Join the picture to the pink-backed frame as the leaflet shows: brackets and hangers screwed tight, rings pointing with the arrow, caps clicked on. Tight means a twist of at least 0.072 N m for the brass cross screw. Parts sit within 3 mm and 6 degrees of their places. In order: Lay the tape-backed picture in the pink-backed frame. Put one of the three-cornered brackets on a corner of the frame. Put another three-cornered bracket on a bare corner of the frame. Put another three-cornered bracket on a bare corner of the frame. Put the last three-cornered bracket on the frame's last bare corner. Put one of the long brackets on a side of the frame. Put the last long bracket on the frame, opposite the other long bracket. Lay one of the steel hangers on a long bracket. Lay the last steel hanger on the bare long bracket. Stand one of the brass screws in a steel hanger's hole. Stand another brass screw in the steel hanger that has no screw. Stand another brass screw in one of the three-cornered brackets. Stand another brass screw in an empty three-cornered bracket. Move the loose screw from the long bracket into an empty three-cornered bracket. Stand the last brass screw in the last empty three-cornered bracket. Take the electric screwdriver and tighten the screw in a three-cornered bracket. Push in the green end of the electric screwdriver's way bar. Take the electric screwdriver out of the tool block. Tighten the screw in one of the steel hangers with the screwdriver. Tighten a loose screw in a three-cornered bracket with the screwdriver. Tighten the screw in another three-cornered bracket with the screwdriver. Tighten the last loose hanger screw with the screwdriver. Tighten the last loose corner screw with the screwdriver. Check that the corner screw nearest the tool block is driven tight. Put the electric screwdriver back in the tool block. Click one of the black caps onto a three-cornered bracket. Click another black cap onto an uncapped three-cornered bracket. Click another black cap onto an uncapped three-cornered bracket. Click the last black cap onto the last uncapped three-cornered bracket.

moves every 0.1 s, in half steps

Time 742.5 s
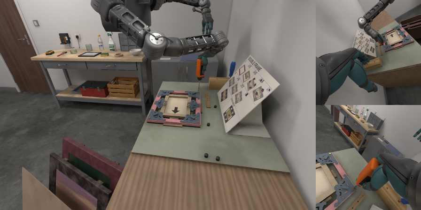C531 R564590499491600500476498597036t513520624i524570625m506572626r490544556e495539445 L587549582500600499488501599080t514500625i523406626m506406625r490460566e522482665

R501498498500510500500
R501498498500510500500t506535488
hold
hold
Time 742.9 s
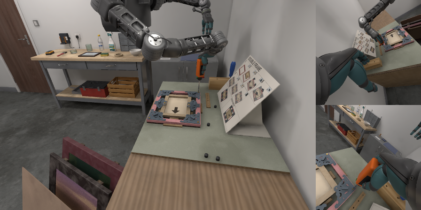C531 R564590499491600501481497598036t514520624i524571625m506572626r490544556e494540444 L587549582500600499488501599080t514500625i523406626m506406625r490460566e522482665

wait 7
R500496500
Rt506535488m499483493
R500494500
R500492500
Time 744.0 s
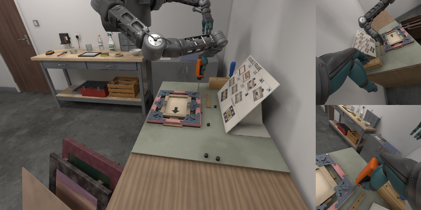C531 R563590499491600501481498598036t516520625i524571625m506571625r490544556e493540444 L587549582500600499488501599080t514500625i523406626m506406625r490460566e522482665

hold
hold
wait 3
R502494501
R502490501
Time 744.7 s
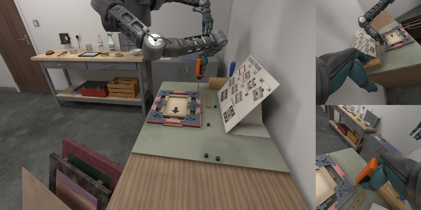C531 R564589499491600501481498598036t516520625i524571625m506571625r490544556e494540443 L587549582500600499488501599080t514500625i523406626m506406625r490460566e522482665

R501484498
R501482498
R501476498
R502470501500502500500
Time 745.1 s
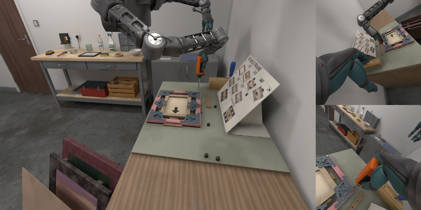C531 R564585499491600501481498598036t517520625i524571625m506571625r490544556e494539443 L587549582500600499488501599080t514500625i523406626m506406625r490460566e522482665

R507466504500506500500t503535488m499484494
R512468508500510500500
R519476515500518500500
R525484517500528500500
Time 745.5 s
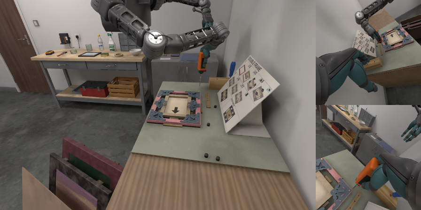C531 R567580501491600501491498600036t516520625i524571625m506571625r490544556e495538442 L587549582500600499488501599080t514500625i523406626m506406625r490460566e522482665

R526490518500536500500
R524492514501538498500e493504493
R524494514501538498500e491504492
R526496515500540500500
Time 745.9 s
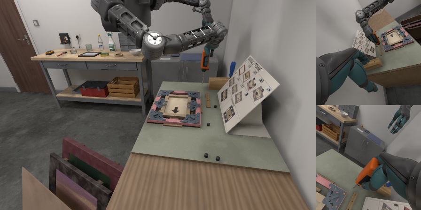C531 R572579504492600504518498598036t516520625i524571625m506571625r490544556e494538442 L587549582500600499488501599080t514500625i523406626m506406625r490460566e522482665

R526494518500540500500
R522494517499540497500
R523494516499538497500t502535488m500484494
R522494515499538497500
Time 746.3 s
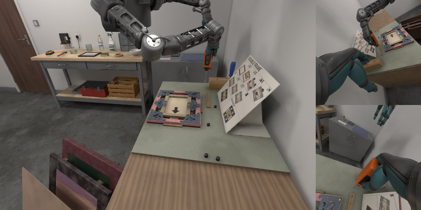C531 R577578508494600505545498589036t516520625i524571625m506571625r490544556e492540442 L587549582500600499488501599080t514500625i523406626m506406625r490460566e522482665

R523492516501538498500
R523494516501540498500
R526494515500540500500
R526494518498540499500
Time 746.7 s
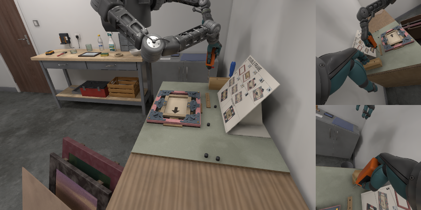C531 R582577511496600506569498573036t515520625i524571625m507571625r490544556e492542444 L587549582500600499488501599080t514500625i523406626m506406625r490460566e522482665

R525494517498538499500
R520494516499538497500
R523494513501540498500
R525494517500540500500
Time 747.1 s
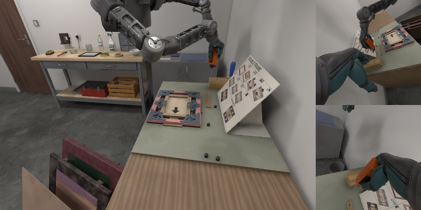C531 R587576514499600507586498550036t515520625i524571625m507571625r490544556e493543447 L587549582500600499488501599080t514500625i523406626m506406625r490460566e522482665

R524494519498540499500
R525492520498538499500
R525494517498538499500
R525494517498540499500e516494530
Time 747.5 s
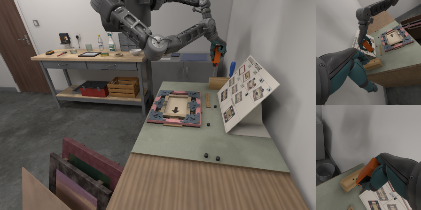C531 R592575518501600506597498525036t515520625i524571625m507571625r490544556e496543454 L587549582500600499488501599080t514500625i523406626m506406625r490460566e522482665

R522494515501540498500e523484523
R525494517500538500500e530468516
R525494517498538499500e538458516
R525492520498538499500e538454519
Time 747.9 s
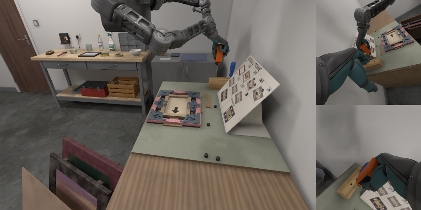C531 R597575521503600505600497497036t515520625i524571625m507571625r490544556e502538458 L587549582500600499488501599080t514500625i523406626m506406625r490460566e522482665

R523500516500534500500e533458522
R523504513500528500500e527466528
R518512510500518500500e517476521
R510516507e509486511
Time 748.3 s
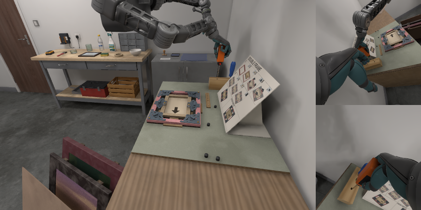C531 R601577524504600504598497479036t515520625i524571625m507571625r490544556e508531464 L587549582500600499488501599080t514500625i523406626m506406625r490460566e522482665

Re503494502
R502502501500500500500
L500500500
hold
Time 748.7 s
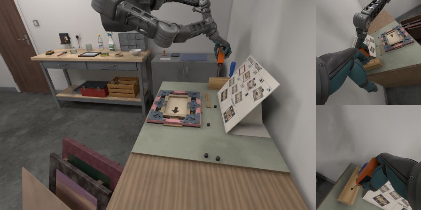C531 R601578524504600504598497479036t515520625i524571625m507571625r490544556e508530464 L587549582500600499488501599080t514500625i523406626m506406625r490460566e522482665

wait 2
R497500501501502498500e502496494
R498504503e502494494
R500506500503502499500e503492495
R500506500503502499500e504490493
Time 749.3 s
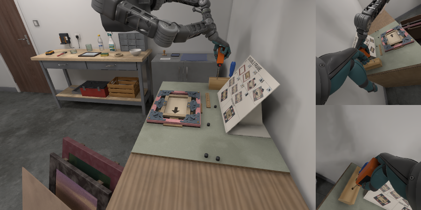C531 R601579524504600505598497478036t515520625i524571625m507571625r490544556e508529464 L587549582500600499488501599080t514500625i523406626m506406625r490460566e522482665

R500506500t504535488e504490493
R499508502e505490496
R500510500500502500500e504490498
R501508498e504490498
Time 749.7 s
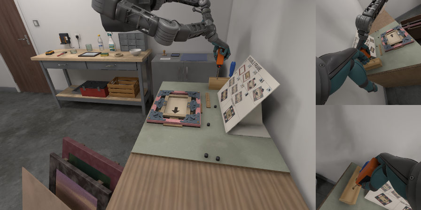C531 R601581524505600505597497477036t516520625i524571625m507571625r490544556e509527463 L587549582500600499488501599080t514500625i523406626m506406625r490460566e522482665

R500506500e503494499
R500504500
R502502501
hold
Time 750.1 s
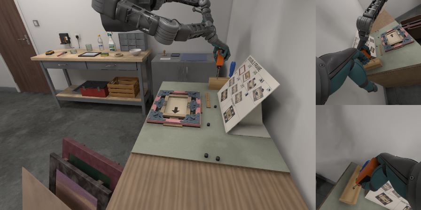C531 R601582524505600505597497477036t516520625i524571625m507571625r490544556e509527463 L587549582500600499488501599080t514500625i523406626m506406625r490460566e522482665

R500498500
hold
R500500500
R500508500
R500520500
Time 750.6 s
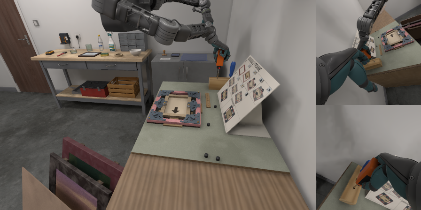C531 R601584524505600505597497477036t516520625i524571625m507571625r490544556e509527463 L587549582500600499488501599080t514500625i523406626m506406625r490460566e522482665

R500530500
R500536500
R502536501
R500534500
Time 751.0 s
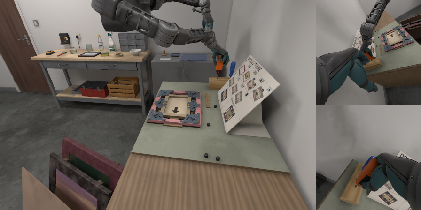C531 R601591524505600505597497477036t516520625i524571625m507571625r490544556e508530465 L587549582500600499488501599080t514500625i523406626m506406625r490460566e522482665

R500524500
R501518498
R502514501
R500510500
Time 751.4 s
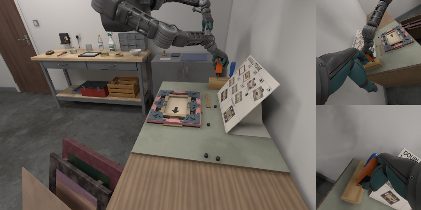C531 R601596524505600505597497477036t516520625i524571625m507571625r490544556e508532466 L587549582500600499488501599080t514500625i523406626m506406625r490460566e522482665

hold
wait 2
R501500498t502519496i499491498m499492498
Rt501500500i500499500m500499500
Rt500498500i500502500m500502500
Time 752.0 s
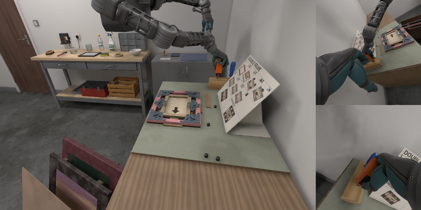C531 R601596524505600505597496477037t516519625i524571626m506572626r490544556e507532466 L587549582500600499488501599080t514500625i523406626m506406625r490460566e522482665

R500500500t500496500i500504500m500504500
Rt500491500i500510500m500510500r500499502
Rt499490500i500512500m500512500r500499505
Rt499494500i499508500m500507500r500499505
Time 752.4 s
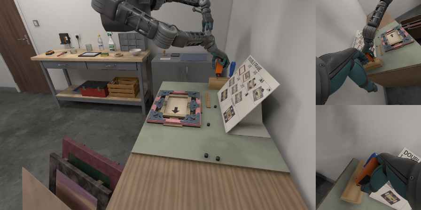C531 R601596524505600505597496477055t516510625i524581626m507581626r490543558e507532466 L587549582500600499488501599080t514500625i523406626m506406625r490460566e522482665

Rt500499500i499503500r500499505
Rr500499504
Rt500502500i500499500r500498504
hold
